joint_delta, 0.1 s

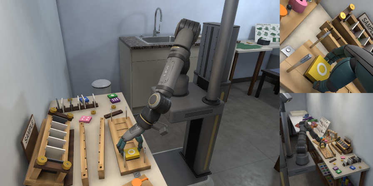R joints -71 37 -21 105 -46 27 97, 407 330 37, 0 -2 -100, 100 -3 0, 47, tips 11 10 104, 20 70 105, 6 70 105. Torso joints 507. Base. Camera 532 837 540, -27 -86 -44, -96 29 1

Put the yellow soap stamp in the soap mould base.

R496510495501496491511486t501518497i499492499m500491499 B500500500
